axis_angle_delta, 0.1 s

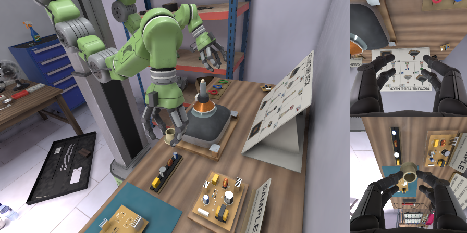R 568 -335 229, 0 -21 -98, 100 1 0, 22, tips 18 -17 146, 18 21 148, -18 31 147, -18 -31 147. L 528 167 231, 57 -4 -82, 9 100 2, 59, tips 18 38 147, 18 -37 147, -18 -38 146, -18 38 147. Base. Camera 813 -612 557, -48 65 -59, 85 51 -13

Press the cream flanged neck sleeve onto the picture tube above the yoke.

right position: 0.0 1.5 0.9; rotation: 0.14 0.13 0.98 6.1; gripper: 0.8; thumb: 0.0 1.2 -0.5; index: 0.0 -1.7 -0.6; middle: 0.0 0.0 0.0; ring: 0.0 0.0 0.0
left position: 0.0 0.0 0.0; gripper: 5.9; thumb: 0.0 0.0 0.0; index: 0.0 0.0 0.0; middle: 0.0 0.0 0.1; ring: 0.0 0.0 0.1
